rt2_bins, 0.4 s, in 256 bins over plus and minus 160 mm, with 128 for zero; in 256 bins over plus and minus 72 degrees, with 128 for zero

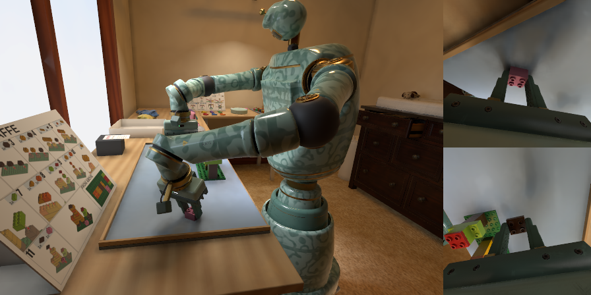R 514 64 108, -2 3 -100, 100 4 -2, 31. L 494 300 28, -26 -34 -91, 79 -61 0, 30. Base. Camera 526 848 377, -18 -94 -30, -98 18 3

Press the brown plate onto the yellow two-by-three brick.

0 94 100 182 132 132 127 255 128 128 128 128 128 128 255 128 128 128
